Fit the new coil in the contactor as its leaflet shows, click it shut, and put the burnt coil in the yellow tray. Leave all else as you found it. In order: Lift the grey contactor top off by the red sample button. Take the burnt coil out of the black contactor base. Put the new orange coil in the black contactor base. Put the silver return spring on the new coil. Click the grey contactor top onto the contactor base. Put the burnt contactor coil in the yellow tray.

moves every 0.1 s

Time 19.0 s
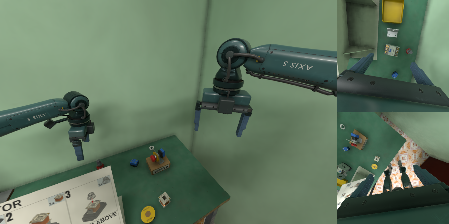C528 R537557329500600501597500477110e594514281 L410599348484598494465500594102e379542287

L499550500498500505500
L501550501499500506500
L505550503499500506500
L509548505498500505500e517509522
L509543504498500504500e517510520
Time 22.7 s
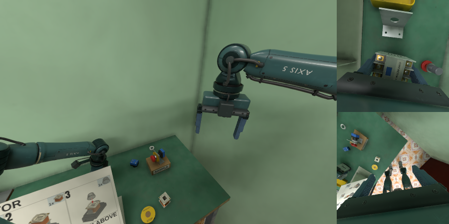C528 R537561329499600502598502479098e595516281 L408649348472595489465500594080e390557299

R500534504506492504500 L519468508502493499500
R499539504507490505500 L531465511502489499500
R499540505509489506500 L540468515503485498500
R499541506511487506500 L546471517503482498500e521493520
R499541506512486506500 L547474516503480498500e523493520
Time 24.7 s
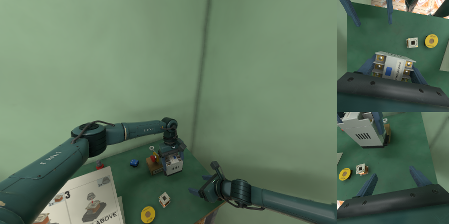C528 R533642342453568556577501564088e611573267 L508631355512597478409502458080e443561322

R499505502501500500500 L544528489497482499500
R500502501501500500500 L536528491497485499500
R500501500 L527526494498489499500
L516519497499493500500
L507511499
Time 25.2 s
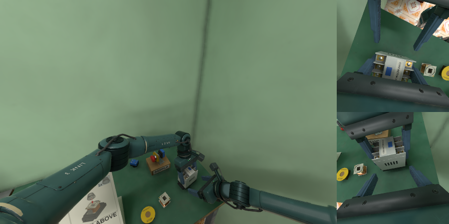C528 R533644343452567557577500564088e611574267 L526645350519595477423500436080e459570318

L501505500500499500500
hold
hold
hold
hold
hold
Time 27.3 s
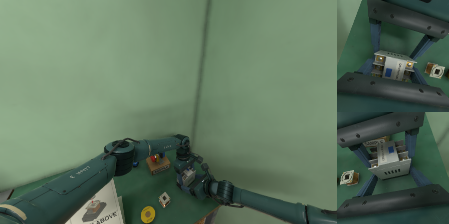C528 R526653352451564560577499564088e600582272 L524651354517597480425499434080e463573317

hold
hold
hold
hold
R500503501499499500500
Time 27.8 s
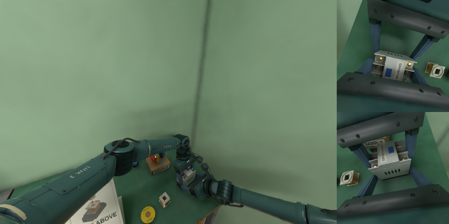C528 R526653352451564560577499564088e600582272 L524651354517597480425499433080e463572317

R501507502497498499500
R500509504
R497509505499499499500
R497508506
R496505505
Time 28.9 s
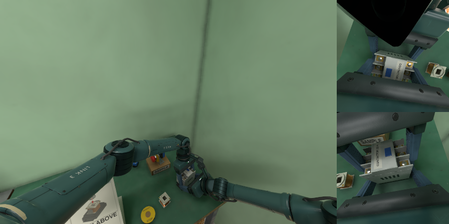C528 R524657356450565557575499566088e594579278 L524652354516597482425500434080e462573317

L500495499
R501505498 L500494499
L501492500
L501490500
L501487501
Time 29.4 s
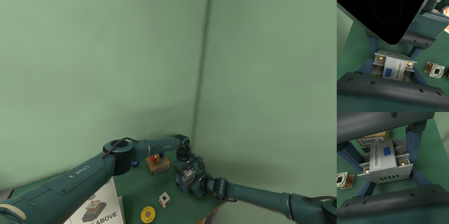C528 R525657356450565557575499566088e594579278 L524650354516597481425500434080e462572317

L500484501
L500479501
L500476501
L499477501
L500483501
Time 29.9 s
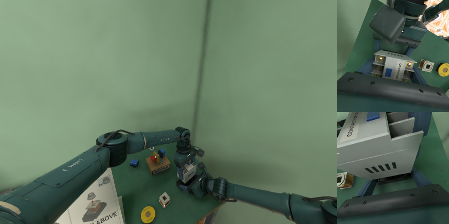C528 R525657356450565557575499566088e594579278 L524640354517597481425500434080e457566320

L500490501
L500496500
L500498500
hold
hold
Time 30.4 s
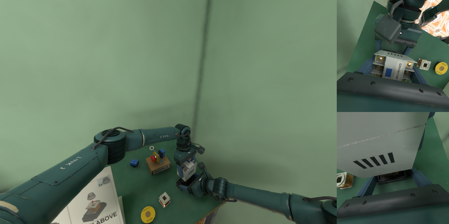C528 R524657356450565557575499566088e594579278 L524636354517597481425500434080e456565321

hold
R500497498
R500490497 L500500502
R502485496 L496499512502500498500
R507485492499501500500 L491498523503500496500
R512480486498502500500 L487496533505499493500
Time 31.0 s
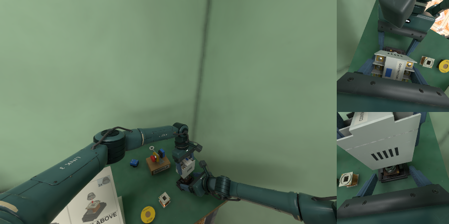C528 R526652353451566557575499566088e598577277 L522636359519597483425503434080e456565321

R515475482495505500500 L486495538507498491500
R513477484490511501500 L485492540508498491500
R508482489486517501500 L486489537508499492500
R503487493484521501500 L489489530506499494500
R500488497484522501468 L492491522504499496500
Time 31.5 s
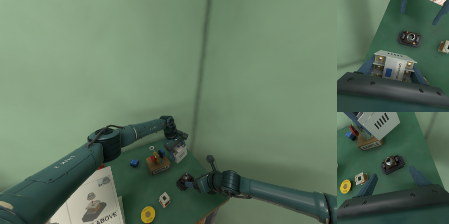C528 R532641346464576553589511544088e606572273 L514632378534594496429523434080e453564321

R497491500485522500500 L496495511
R495494504486523499500
R494496506487524499500
R494498507488524499500 L500499500
R494499508490524498500
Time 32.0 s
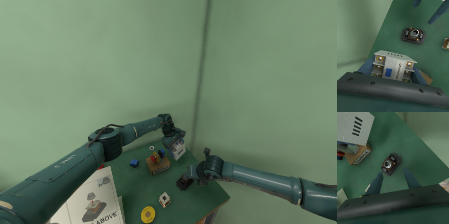C528 R529638348486589543599517498056e596572281 L513630381535594497429525434080e453564321

R494500508491525498500
R495500508492525497500
R495501508493525496500
R493501510494526496500
R493502510495525496500
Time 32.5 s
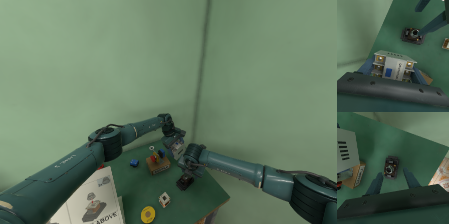C528 R526638353509595530586508450056e578572289 L513630381535594497429525434080e453564321

R493504509496522495500
R494505508497519495500
R496505506499513497500
R498504503500507499500
R500503501500503499500
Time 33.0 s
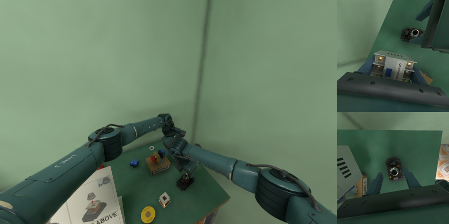C528 R523640356522595521568500427056e562572292 L513630381535594497429525434080e453564321

hold
hold
hold
hold
hold
R499506499
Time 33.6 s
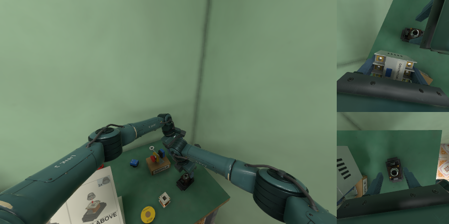C528 R523641356523595521567500426056e562572292 L513630381535594497429525434080e453564321

R499513498
R499519498500501501500
R500522499
R500521499
R500518499
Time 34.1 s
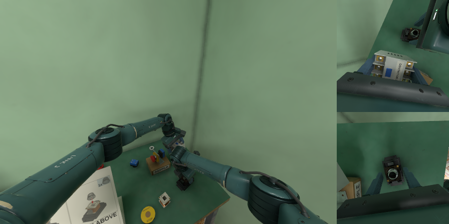C528 R523652355523595520566500425056e558577290 L513630381535594497429525434080e453564321

R500510500
hold
hold
R500500500500500500460
R500500500500500500460
R500500500500500500460
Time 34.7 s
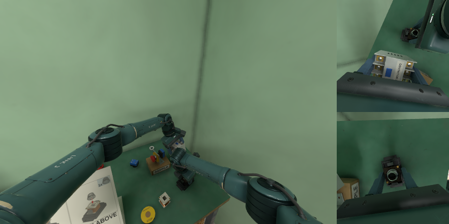C528 R523653355523595520566500425046e557578290 L513630381535594497429525434080e453564321

R500500500500500500460
R500500500500500500490
R500500500500500500490
R500500500500500500490
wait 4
R500495500
R500490500
R500484500
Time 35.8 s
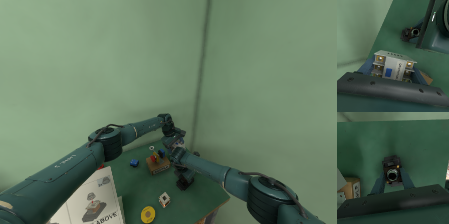C528 R523651355523595521566500425039e558577290 L513630381535594497429525434080e453564321

R501479498
R507478489
R514481478
R519492470
R521503468
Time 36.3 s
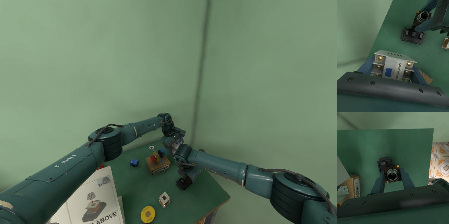C528 R528642348522595521566501425039e573574290 L513630381535594497429525434080e453564321

R519515470
R515524475e519515486
R509527484
R504525492
R501518498
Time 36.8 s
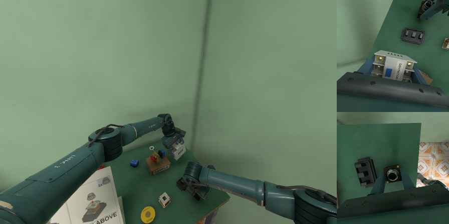C528 R535654337523595521566500425039e582580284 L513631381535594497429525434080e453564321

R500512499500500500515
R500505500
hold
hold
hold
hold
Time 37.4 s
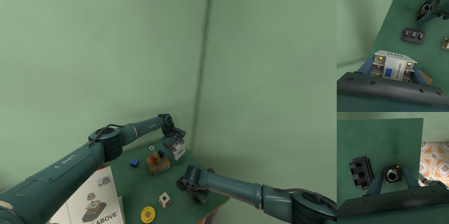C528 R535657337523595521566500425054e581581283 L513631381535594497429525434080e453564321

R500486500
R498471499
R487467496
R472473491499500500504
R458485491
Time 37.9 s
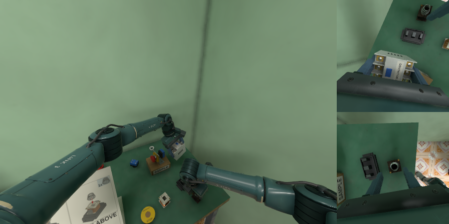C528 R529645335522595520566500425058e580577286 L513631381535594497429525434080e453564321

R450496493500501500500
R446501495
R446503497
R452507498
R461510499e459507496
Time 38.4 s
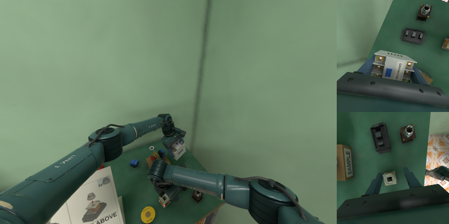C528 R501645332523595520565500424058e556578289 L513631381535594497429525434080e453564321

R477511499
R490510499
R498506500
R499503500
hold
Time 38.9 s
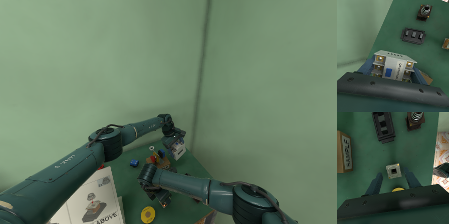C528 R495650332523595520566500424058e548581287 L513631381535594497429525434080e453564321

hold
hold
R502507500
R503514500
R502517500
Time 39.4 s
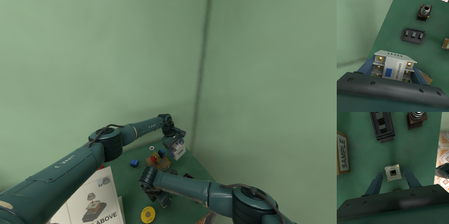C528 R496653332523595520566500424058e548582287 L513631381535594497429525434080e453564321

R500516500
R500510500
R500503500
hold
R500500500500500500460
R500500500500500500460
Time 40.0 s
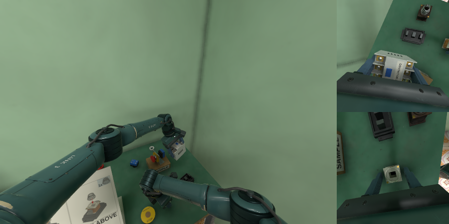C528 R496657332523595520566500425056e546583286 L513631381535594497429525434080e453564321

R500500500500500500460
R500500500500500500460
R500500500500500500460
hold
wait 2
R500494500
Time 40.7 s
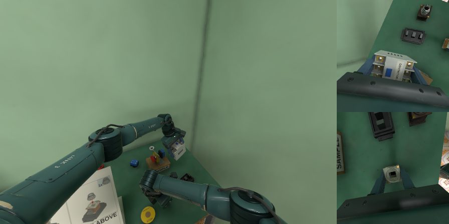C528 R496657332523595520566500425039e546583286 L513631381535594497429525434080e453564321

R501487500
R503475503
R507466507
R516467514
R526474522
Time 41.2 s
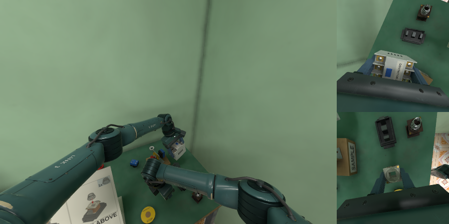C528 R499644335523595520566501425039e553577290 L513631381535593497429525434080e453564321

R533485527
R535495530
R535503531e513499500
R534507529
R527510522501499500500
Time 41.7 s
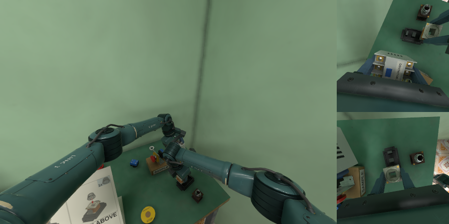C528 R518642351523595520566500424039e561574291 L513631381535594497429525434080e453564321

R519511516
R510510509
R503507503
R501504500
hold
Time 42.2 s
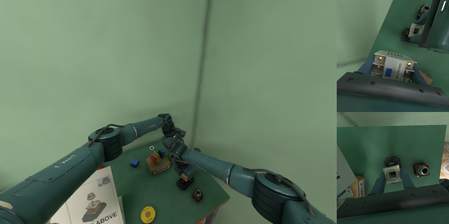C528 R523646355522595521566501425039e561575291 L513630381535594497429525434080e453564321

R500500500
hold
hold
R500500500
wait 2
R500502500
R500504500
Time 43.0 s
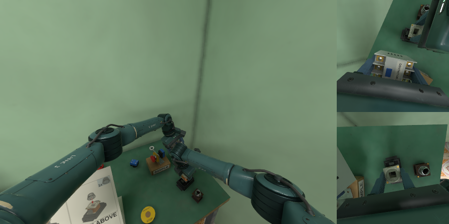C528 R523647355522595521566501425039e560575291 L513631381535594497429525434080e453564321

R500504500
R500504500
R500504500
R500505500
R500508500
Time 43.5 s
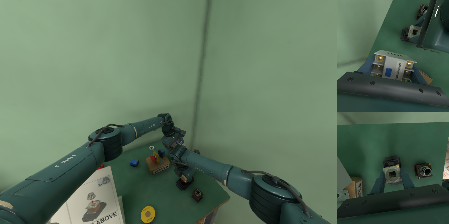C528 R523650356522595521566501425039e559576290 L513630381535594497429525434080e453564321

R499510500
R499509500
R500507500
R500505500
R500504500500500500512
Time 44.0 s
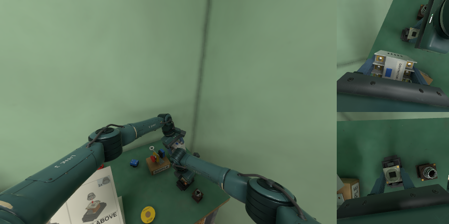C528 R523654356522595521566501425039e557578289 L513630381535594497429525434080e453564321

hold
hold
hold
hold
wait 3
R501500499
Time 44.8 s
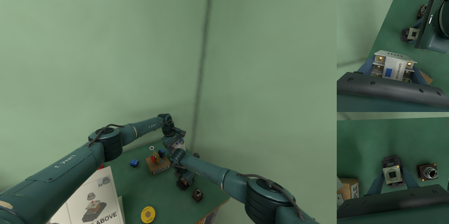C528 R523654356522595521566501425051e556578289 L513631381535594497429525434080e453564321

hold
hold
hold
R500491500
R501482498
R506474491
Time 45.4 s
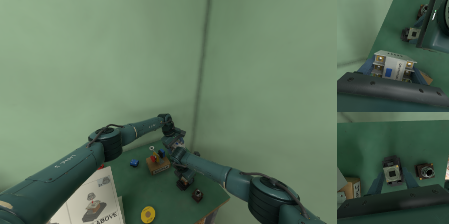C528 R523652355522595521566501425051e559577290 L513631381535594497429525434080e453564321

R512473480500500500493
R519481470
R523493463
R520502467
R514508475e522508488
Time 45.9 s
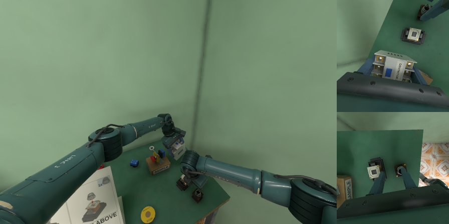C528 R532643340522595522566502425044e581575287 L513630381535594497429525434080e453564321

R508509485
R504507494
R502504499
R501502499
R500501499
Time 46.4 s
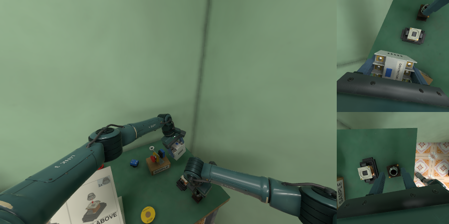C528 R535646336522595521566501425044e584577284 L513631381535594497429525434080e453564321

hold
hold
R500506501
R500511501
R500513500
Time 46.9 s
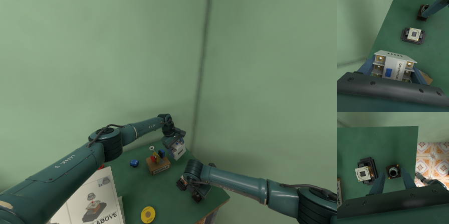C528 R535649337523595521566501425044e583578284 L513631381535594497429525434080e453564321

R499510500
R499506500
hold
hold
R500500500500500500478
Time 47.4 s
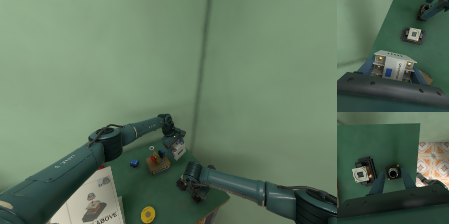C528 R535652337523595521566501425044e582580284 L513631381535594497429525434080e453564321

hold
hold
hold
hold
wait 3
R500496499
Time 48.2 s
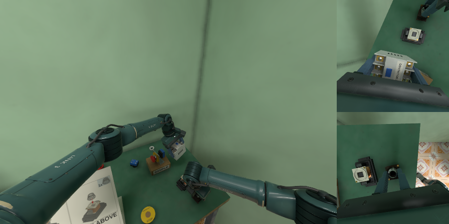C528 R535652337523595521566501425026e582580284 L513631381535594497429525434080e453564321

R499491501
R495484509
R490480518
R483485529
R478494535
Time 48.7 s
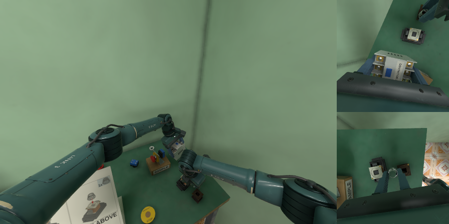C528 R529644346523595520566500425026e576576288 L513631381535594497429525434080e453564321

R479500533
R484504525
R491506515
R497506507
R499504502
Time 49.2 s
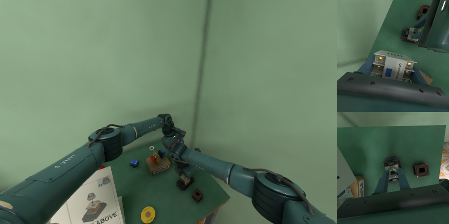C528 R523646355523595521566500425026e561575291 L513631381535594497429525434080e453564321

R500502500
hold
hold
R500500500
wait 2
R500502500
R500504501
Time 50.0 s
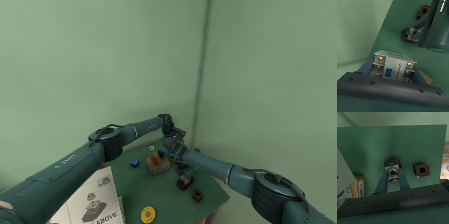C528 R523647355522595521566501425026e560575291 L513631381535594497429525434080e453564321

R500504501
R499503500
R499503500
R500503500500500500518
hold
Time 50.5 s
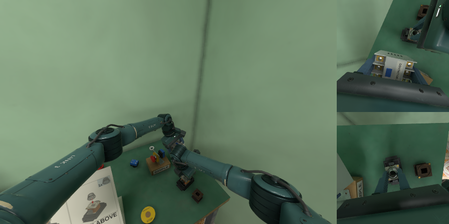C528 R523649356523595521566501425029e559576290 L513631381535594497429525434080e453564321

hold
hold
hold
hold
R500493500
R502485499
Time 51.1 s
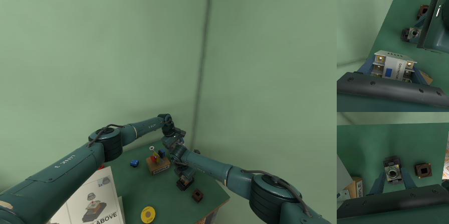C528 R523648355522595521566501425044e560576290 L513631381535594497429525434080e453564321

R513478494
R527475489 L501500499
R539479484e551494492 L504504492499500501500
R546486480e553497486 L507508482497501503500
R549491478 L509511472495501505500
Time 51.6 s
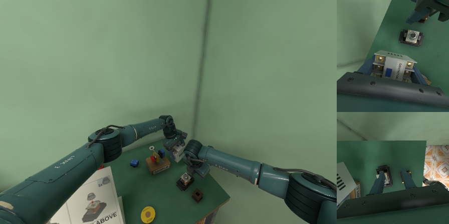C528 R538637349522595521566501425044e581572288 L515633377533594495428522434080e453565321

R549493479 L513511464494501507500
R549494479 L514509459492501509500
R547494479 L515505459492501509500
R541495482 L512503467494501507500
R532496487 L508503476496500505500
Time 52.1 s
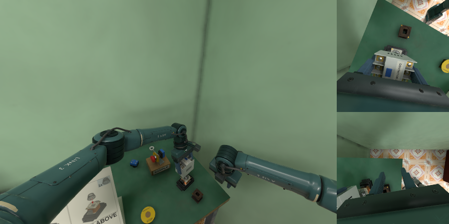C528 R563634339522595521566501425044e605568276 L522637358519597483426503433080e455566321

R517498493 L505503486
R505500498 L503503493499500501500
hold
L500501500
R500500499
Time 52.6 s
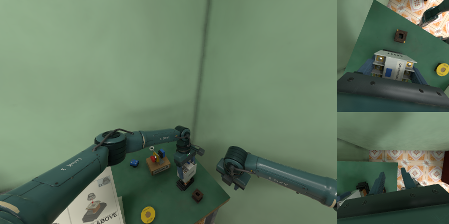C528 R568633337522595521566501425044e608567273 L524639354517597481426500433080e457566320

hold
hold
hold
L500510500
L500520500
L500524500500501500500
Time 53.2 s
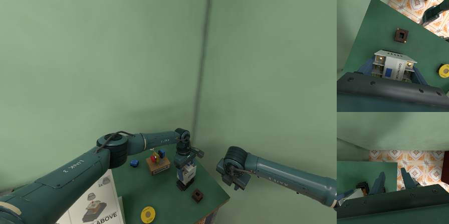C528 R568633337523595521566501425044e608567273 L524642354517597481426500433080e458569319

L500522500
L500516500
L500509500
L500505500
L500505500
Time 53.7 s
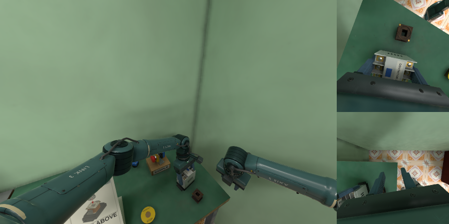C528 R568633337523595521566501425044e608567273 L524651354517597481425500434080e462573317

L500503500
L500502500
hold
hold
L500506500
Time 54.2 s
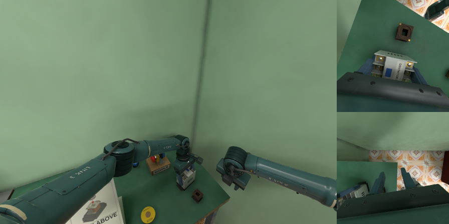C528 R568633337523595521566501425044e608567273 L524652354517597481425500434080e463573317

L500510500
L500513500
L500515500
L499516500
L499515500
